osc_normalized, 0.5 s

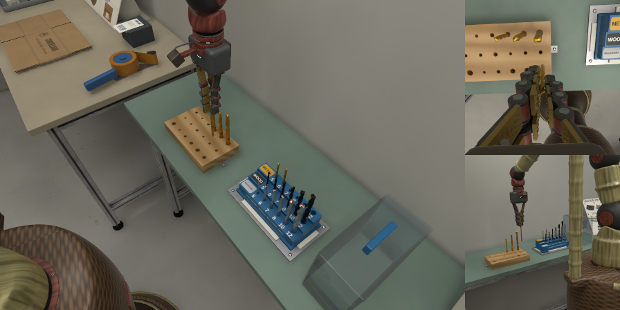R 540 270 1078, -1 1 -100, 23 -97 -1, 5. Camera 360 -275 1576, 25 59 -77, 92 -40 -1

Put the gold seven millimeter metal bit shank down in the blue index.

[0.348, -0.603, 0.153, 0.000, 0.000, 0.000, 1.00]
